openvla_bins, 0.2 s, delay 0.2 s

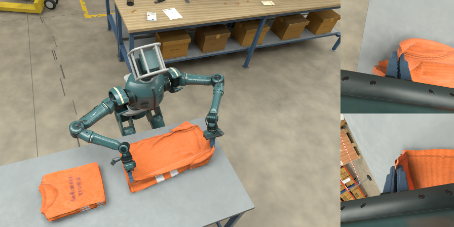R -237 405 1632, 17 97 19, -32 -13 94, 3. L 282 217 1801, 7 89 45, -93 22 -30, 3. Base. Camera 2407, 9 -64 -76

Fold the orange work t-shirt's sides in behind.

127 132 133 124 129 126 3 127 132 134 125 129 127 1 128 128 128
